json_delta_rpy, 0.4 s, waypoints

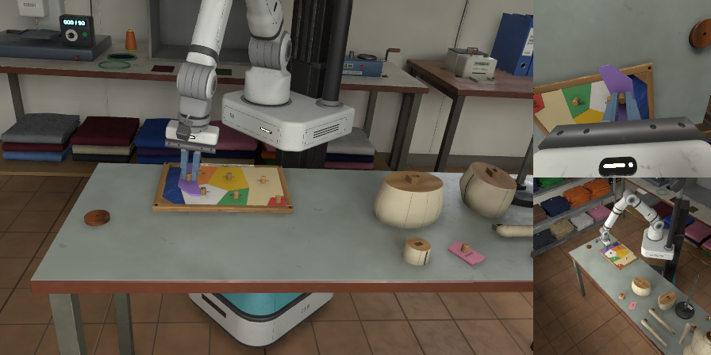R 507 196 824, 2 -9 -100, 70 -71 8, 12. Base. Camera 1059 948 1294, -66 -60 -45, -70 71 7

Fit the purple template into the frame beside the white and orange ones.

{"arm": {"position": {"x": 4.3, "y": -56.8, "z": -24.5}, "rotation": {"roll": -2.1, "pitch": 0.2, "yaw": 1.5}, "grip": 0.00}}
